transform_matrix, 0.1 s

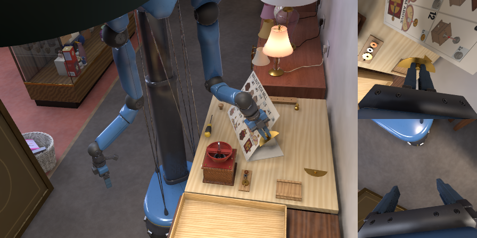R 132 -449 702, 0 0 -100, 98 22 0, 94. L 483 312 1004, 21 42 -88, 1 90 43, 12. Base. Camera 1567 -375 2111, -76 20 -61, 33 94 -10
right matrix: -0.221 0.975 0.000 0.132 0.975 0.221 -0.003 -0.449 -0.003 0.000 -1.000 0.702; gripper: 0.094
left matrix: -0.978 0.009 0.207 0.483 0.097 0.904 0.417 0.312 -0.184 0.428 -0.885 1.004; gripper: 0.012
base: 0.000 0.000 0.000

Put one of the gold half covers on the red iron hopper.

right matrix: -0.221 0.975 0.001 0.132 0.975 0.221 -0.003 -0.449 -0.003 0.000 -1.000 0.702
left matrix: -0.946 0.141 0.293 0.471 0.224 0.936 0.271 0.257 -0.236 0.322 -0.917 1.001; gripper: 0.000
